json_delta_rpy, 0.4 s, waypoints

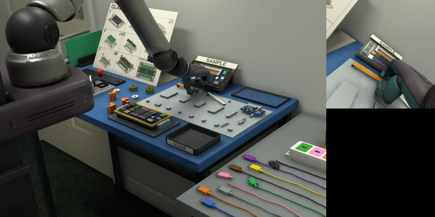R 653 122 8, 25 6 -97, 96 8 26, 4, tips 18 33 107, 18 61 108, 7 43 74, -10 40 66, -21 40 59. Base. Camera -308 -952 617, 54 73 -42, 78 -63 -8

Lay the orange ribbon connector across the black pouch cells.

{"arm": {"position": {"x": 0.4, "y": 0.0, "z": -3.3}, "thumb": {"thumb_x": 0.0, "thumb_y": 0.1, "thumb_z": 0.0}, "index": {"index_x": 0.1, "index_y": 0.0, "index_z": 0.1}, "ring": {"ring_x": 0.0, "ring_y": 0.1, "ring_z": -0.1}, "little": {"little_x": 0.2, "little_y": 0.0, "little_z": 0.0}}}
